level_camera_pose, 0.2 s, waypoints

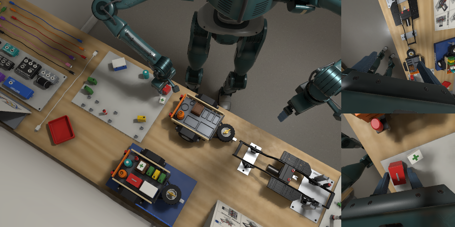R -34 1281 558, 0 100 1, -63 1 -78, 48. L 393 903 316, 0 100 -1, -89 0 -46, 110. Base. Camera 2172, 0 95 32, 100 0 0
R491820390500600501437501422048 L598726329500600499411500454110 B500500500

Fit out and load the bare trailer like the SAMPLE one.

R492820390500600500437501422008
